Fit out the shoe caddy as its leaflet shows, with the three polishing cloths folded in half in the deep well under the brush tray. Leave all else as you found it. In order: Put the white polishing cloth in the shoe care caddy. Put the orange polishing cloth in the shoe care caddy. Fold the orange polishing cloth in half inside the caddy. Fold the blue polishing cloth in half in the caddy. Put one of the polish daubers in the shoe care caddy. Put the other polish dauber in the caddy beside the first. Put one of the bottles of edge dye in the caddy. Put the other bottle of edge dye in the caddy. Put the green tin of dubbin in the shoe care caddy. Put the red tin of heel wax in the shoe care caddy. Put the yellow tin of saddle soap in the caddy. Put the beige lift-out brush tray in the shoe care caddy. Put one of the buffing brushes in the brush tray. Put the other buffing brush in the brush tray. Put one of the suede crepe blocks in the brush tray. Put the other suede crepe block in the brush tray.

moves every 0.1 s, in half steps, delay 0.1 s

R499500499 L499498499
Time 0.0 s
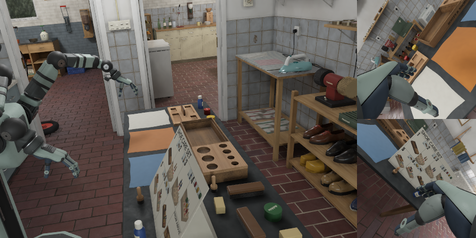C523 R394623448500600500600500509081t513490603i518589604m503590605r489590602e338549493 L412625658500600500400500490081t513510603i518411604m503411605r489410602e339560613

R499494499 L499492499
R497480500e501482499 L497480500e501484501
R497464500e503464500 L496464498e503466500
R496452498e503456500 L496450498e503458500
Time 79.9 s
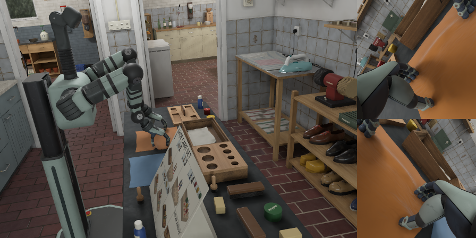C523 R459678595501600500599499512060t512503605i518576605m503575605r490576602e442572561 L454678640501600500401501488059t513497605i518424605m503425605r489424602e419571670

hold
hold
hold
hold
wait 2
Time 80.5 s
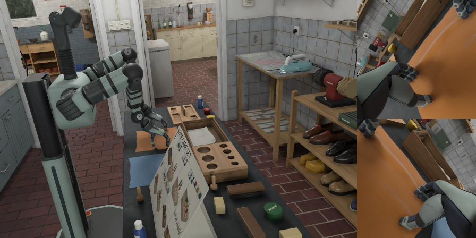C523 R459678595501600500599499512060t513503605i518576605m503575605r490576602e442572561 L453678640501600500401501488053t513490605i518424605m503424605r489424602e419571671

hold
Rt502512500
Rt502513500
hold
hold
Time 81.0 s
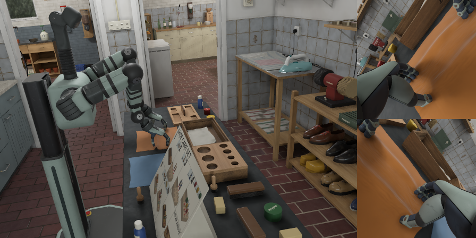C523 R459678595501600500599499512055t513508605i518576605m503576605r490576602e442572561 L453678640501600500401501488053t514490605i518424605m503424605r489424602e419571671

hold
hold
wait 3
R500504500500500503500 L500504497500500503500
hold
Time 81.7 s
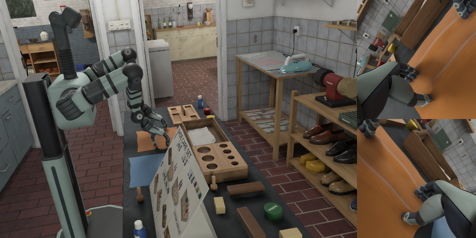C523 R459678595500600500599500512051t514513605i518576605m503576605r490576602e442572561 L453678640500600500401500488052t514489605i518424605m503424605r489424602e419571671

R499504499
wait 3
Lt502485500
Lt502484500
Lt502483500
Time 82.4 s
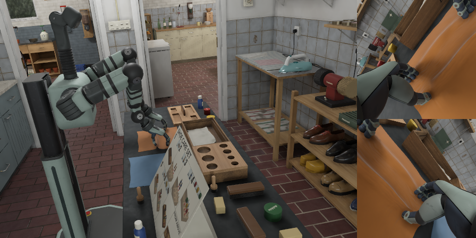C523 R459678595500600500599500512048t514515605i518576605m503575605r490576602e442572561 L453678640500600501401500488048t514486605i518424605m503425605r489424602e419571670

L501504499t502484499
hold
hold
hold
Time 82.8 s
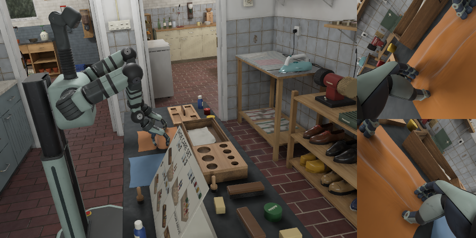C523 R459678595500600500599500512048t515516605i518576605m503576605r490576602e442572561 L453678640499600500401499488044t514480607i518424605m504423606r489424602e419570671

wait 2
Rt500504500
Rt501516500
Rt501516500
Rt501514500
hold
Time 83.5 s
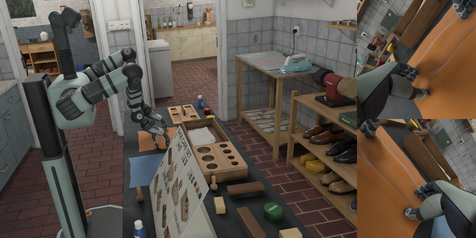C523 R459678595499600500599501512042t515522606i518576605m503577606r490576602e442572560 L453678640499600500401499488042t514478607i518424605m504423606r489424602e419570671

hold
R504506499
hold
hold
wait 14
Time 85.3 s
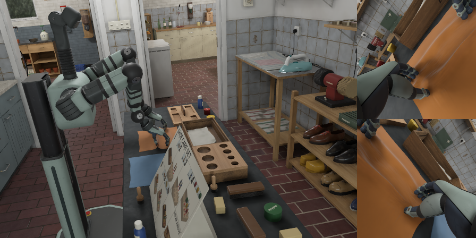C523 R459678595499600500599501512039t515525606i518576605m503577606r490576602e442572560 L453678640499600500401499488042t514478607i518424605m504423606r489424602e419570671

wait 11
R504506499500500497500t498507498i500496500m500497499r500498500 L504506499500500497500t498491498i500503500m500502500r500503500
R504504499500500494500i500494500m500495499r500496500 L506506500500500494500i500505500m500504500r500505500
R506504497500500494500 L506506500500500492500m500505499
R507504499500500494500t499504498i500495500m500495500r500496500 L506506503502500493500i500505500m500505499r500505500
R507504499t499503499i500495500m500495500r500495500 L507506502i500505500m500505500r500505500
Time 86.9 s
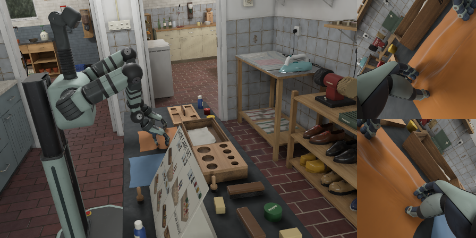C523 R459678595501600500599499512033t514526606i518572605m503573605r490574602e442572561 L453678640501600500401501488041t513480607i518427605m504425606r489428602e419571671

R510504499t499503499i500495500m500495500 L508506503i500505500m499505500r500505500
R513504499t499502499i500495500m500495500r500495500 L511506503t500489498i500505500m499505500r500505500
R513504499i500495500m500495500r500495500 L510506504i500505500m500505500r500505500
R510504499t500503499i500495500m500495500r500495500 L508506503t500491498i500505500m500505500r500505500
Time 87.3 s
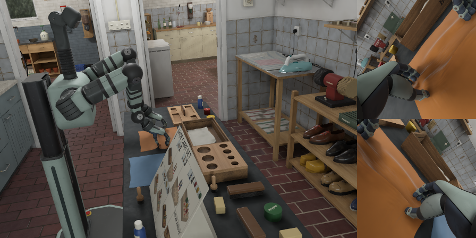C523 R460678595502600501599497512030t513525606i518566605m503568605r490569602e442572561 L454678640502600500401502488036t512480607i518432605m503431605r489433602e420571670

R510504499t500503499i500495500m500495500r500495500 L508506503i500505500m500505500r500505500
R513504499i500495500m500496500r500495500 L510506502t500491498i500505500m500505500r500505500
R513504499500502497500t500504499i500495500m500496500r500494500 L510506502t500492498i500505500m500505500r500505500
R511504500t500504499i500495500m500496500r500494500 L510506502i500506500m500505500r500505500
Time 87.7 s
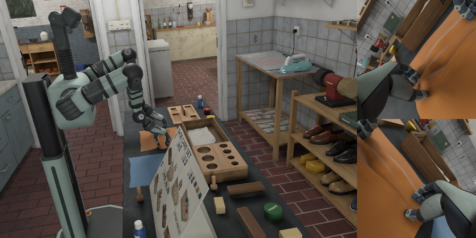C523 R462678595502600500599498513027t513520606i517559605m503561605r490562602e442572560 L456678640503600500401503488030t512480606i518437605m503438605r489440602e420571671

R510504499i500495500m500496500r500494500 L507504502t501494499i500506500m500505500r500505500e501510507
R510504499t500505499i500495500m500496500r500494500 L507504502i500506500m500505500r500505500
R510504499t500505499i500495500m500496500r500494500 L507504502i500506500m500505500r500505500
Ri500495500m500496500r500494500 Li500506500m500505500r500505500
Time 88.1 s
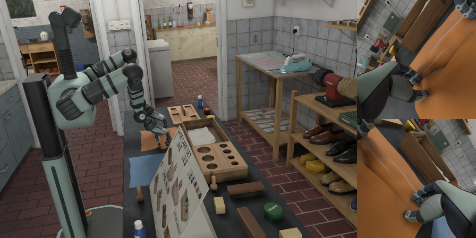C523 R464678595503600501599497512026t512517606i517554605m503557605r490556603e442572560 L457678640503600500401503488023t512479606i518443606m503443605r489445602e419572671

R506504497i500495500m500496500r500494500 Li500506500m500505500r500505500
Rt500506499i500495500m500496500r500494500 Li500506500m500505500r500505500
Ri500495500m500496500r500494500 Li500507500m500505500r500506500
Ri500495500m500495500r500494499 Li500507500m500505500r500506500
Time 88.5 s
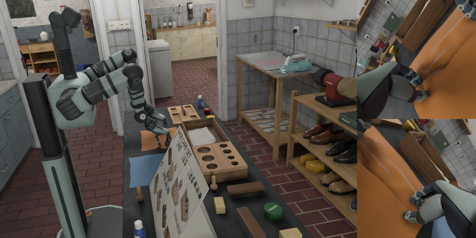C523 R465678596503600501599497512023t512515605i517548605m503552605r490549603e442573560 L457678640503600500401503488018t512480606i518449606m503449605r489451602e419572672

Ri500494499m500495500r500494499 Li499508499m500505500r500506500
Ri500494499m500495500r500494500 Li499509498m500505500r500506500
Rm500495500r500496500 Lm500506500
Ri500497499m500495500 Li500506498m500506500
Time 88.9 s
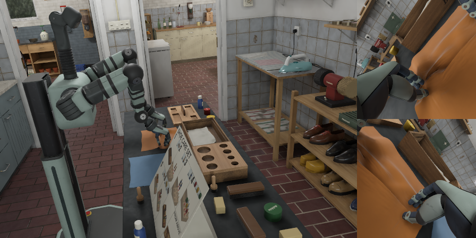C523 R465678596503600501599497512017t512515605i518541605m503546605r490541602e442572560 L458678641503600500401503488009t513477606i518456606m503456606r489459603e419572672

Rm500495500 Lt500493498i500501499m500501499
Rm500495500 L500504500t501483496i499506498m500502498
Rt501516497i500498499m500499499 Lt503471489i498512494m501505496
Rt500508499i500503501m500500499 Lt504463482i498518491m501509495
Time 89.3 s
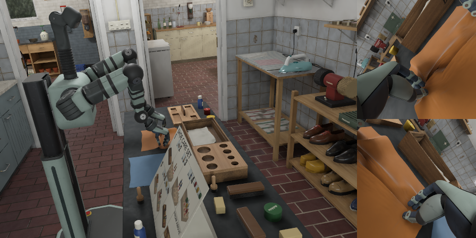C523 R465678596503600501599497512012t512515605i518538604m503541605r490539602e442573560 L458678641503600500401503488002t513474605i517461604m503460605r489461603e420572671

Ri500501500m500498500 Li498518490m501508495
Rt501513497i500499499m500497499
Rt502525492i499490496m501494497 Lt504464482i497518490m501509495
Rt504536484i498485492m501491494 Lm501509495
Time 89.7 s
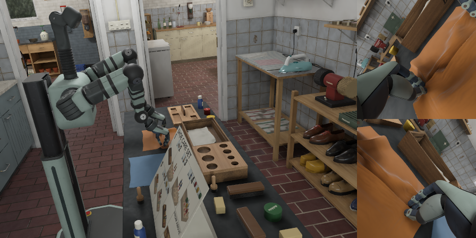C523 R465678595503600501599497512006t513521604i518539604m503539605r490539602e442573560 L458678640503600500401503488000t513472605i517461604m504460605r489461603e420572671

Rt503529486 Li497519489
Ri500485491m501491495 Lt504464481m502510495
Rt503525488i499484491
Ri498482490 Lm501510495
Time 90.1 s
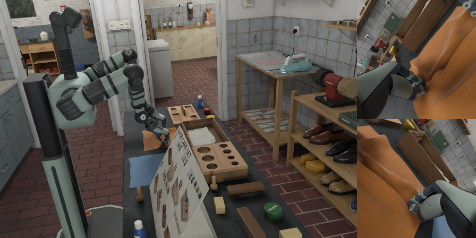C523 R465678595503600501599497512000t512535601i517539604m504535603r490539602e442573560 L458678641503600500401503488000t513472605i518461605m504461605r489461603e419572672

Rm501494497
Rt504523488
Ri497481489
hold
Rt504524487 L500502500
R497496500 L500500500
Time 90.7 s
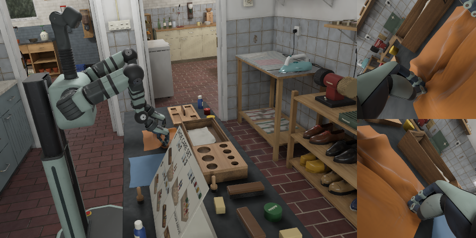C523 R465678595504600501599496512000t512536602i518539604m504534603r490539602e442573560 L458678641503600500401503488000t513472605i518461605m503462605r489461603e419572671

L500498500
R500496500
R500496500 L497498500
hold
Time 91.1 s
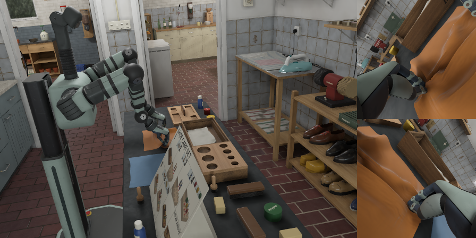C523 R465678595503600500599497512000t512536602i518539604m504534603r490539602e442572560 L458678641503600500401503488000t513472605i518461605m503462605r489461603e419572671

hold
L499498499
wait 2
Lt504464481
hold
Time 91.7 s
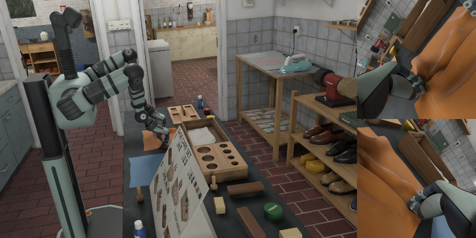C523 R465677595503600501599496512000t512536602i518539604m504534603r490539602e442572560 L458678641503600500401503488000t513471605i518460605m503462605r489461603e419571671

hold
R497496500 L499498499
R497494500 L499494499
R497488500 L497488500
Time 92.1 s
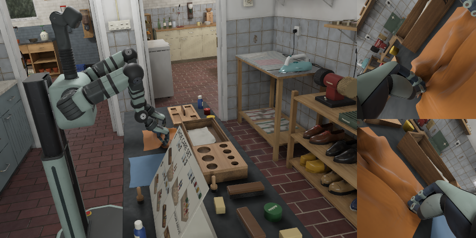C523 R465677595503600500599496512000t512536602i518539604m504534603r490539602e442572560 L458677641503600500401503488000t513469604i518460605m503462605r489461603e419571671

R497482497 L497482500
R496478498 L499478499
R496478498e499488487 L499476499
R496476498 L499474499
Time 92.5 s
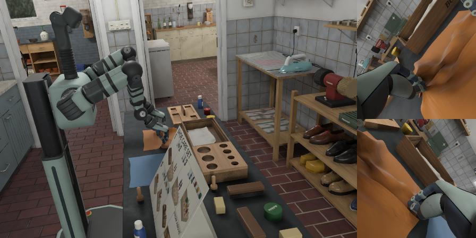C523 R465673595504600501599496512000t512536602i518539604m504534603r490539602e441569559 L458674641503600501401503488000t513467604i518460605m503461605r489461603e418569672

R496476498 L499474499m502510494
R497474500i497483491m501496497r500501500 L500474500
R496474498t503516492i498489495m500501499r500504500 L500476500
R496476498t501508496i499494497m500503500 L499476499t506474485
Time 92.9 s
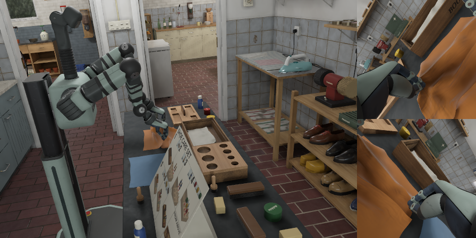C523 R465668595503600501599497512000t512537602i518539604m503535603r490539602e440565557 L458668641503600500401503488000t511462602i518463604m502462605r489461603e416564672

R497478500t500499500i500499500m500505501 L499478499
R497482500t500495501i501501501m499505502r500501500 L499482499
R499488499 L499488499
R499494499 L499492499
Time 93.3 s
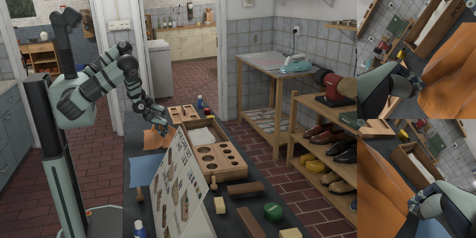C523 R464664595503600501599496512000t512533603i519540605m503540604r490542602e438562556 L458664641503600500401503488000t511462602i518463604m502461605r489461603e413561672

Rt500505498i500497499m500499499
Rt502518492i498490495m501495497 Lt506474484
Rt504527485i498484491m502492495
Rt503520489i497488493m501493496
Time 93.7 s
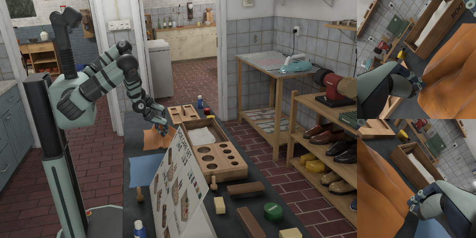C523 R464664595503600501599497512000t511535601i520539605m503540604r490542602e438561555 L458664641503600500401503488000t511462602i518463604m502461605r489461603e413560672

Rt502510495i498495498m500495498
Rt502506497i501499500m499497499r500502500 L497502500
R496502498t501494501i502509503m501505501r500507501 L499506501
R496506498500500497500t500483503i502519504m500514502r500510501 L499512501
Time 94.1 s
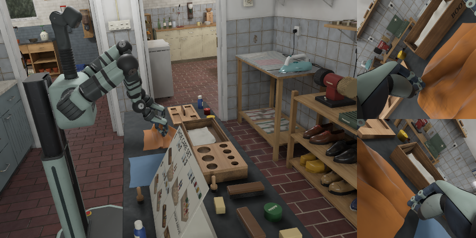C523 R464664595503600501599496512000t511539600i519538604m502541605r490543602e438561555 L458664641503600500401503488000t511462602i518463604m502461605r489461603e413560672

R494510500500500494500t499480503i501521503m500516501r500512500 L499518501
R494510500t500484503i500513501m501513501r500508499 L499522501
R493510498502500496500t501492501i499507499m501507499r500507499 L497522503
R493510498500498494500t501498501r500504500 L497522503
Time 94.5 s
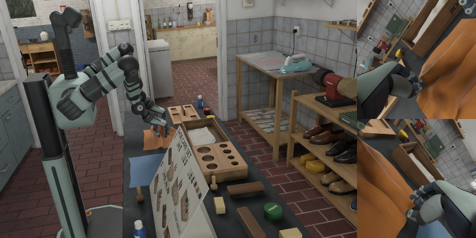C523 R464666595506600501599494512024t510520603i520557607m503556606r490555602e438563558 L458668641503600500401503488000t511462602i518463604m502461605r489461603e415563672

R493512498500500494500i499501499 L497522500
R493510498 L499518501
R496506498500500497500t501501500 L499512501
Rt501501500 L497506500
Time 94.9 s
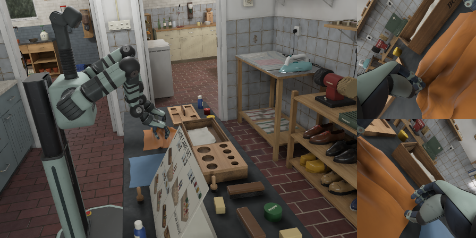C523 R463668595509600501599490512026t511519604i519558606m503558605r490558602e439565561 L458673642503600500401503488000t511462602i518463604m502461605r489461603e417567673

R496500498i499499499
L499500499
Rt501501501
hold
Lt506474485
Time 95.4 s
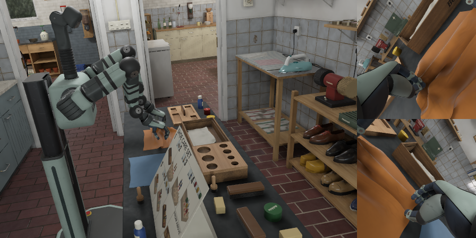C523 R462668595510599501599490512025t512520604i518557605m503558605r490558602e439566562 L458674642503600500401503488000t511462602i518463604m502461605r489461603e417568673

Lt505478489i498513493m502507496r500498500
Lt503494497i500498500m501497499r500493500
Lt502513502i500485502m500484501r500485500
Lt501519502i500483502m501483500r499484500
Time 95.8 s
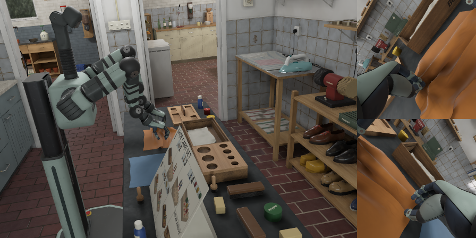C523 R463668595510599501599490512024t513521605i518557605m503558605r490558602e439566562 L458674642503600500401503488000t512461602i518459605m502459605r489458602e417568673

Lt502519502i500488500m501485500r500488500
Lt500511501i500490500r500493500
Lt500503500
hold
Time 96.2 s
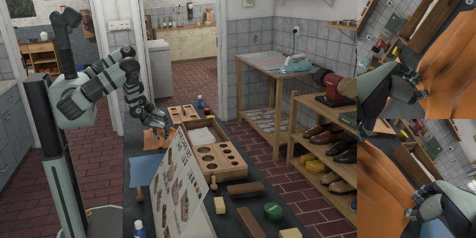C523 R463668595510599501599490512024t513521605i518557605m503558605r490558602e439566562 L458674642503600500401503488023t513480605i518444605m503443605r489443602e417568673

hold
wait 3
L499496499
hold
hold
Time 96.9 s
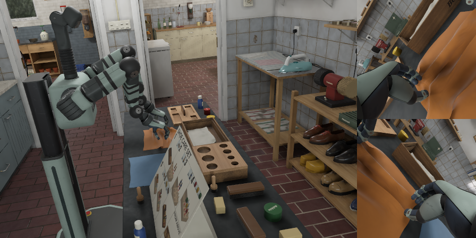C523 R463668595510599501599490512024t513521605i518557605m503558605r490558602e439566562 L458673642503600500401503488024t512479604i518442605m503442605r489442602e417568673

hold
L496494498500500497500
L496490498
L494486497500500494500
L493482496500500492500
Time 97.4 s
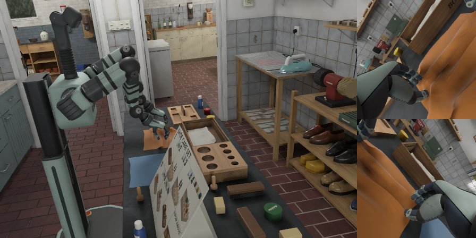C523 R463668595510599501599490512024t513521605i518557605m503558605r490558602e439566562 L458672642505600500401505488024t512479604i518442605m503442605r489442602e417567673

L494482494502500493500
L494484494502500493500
hold
hold
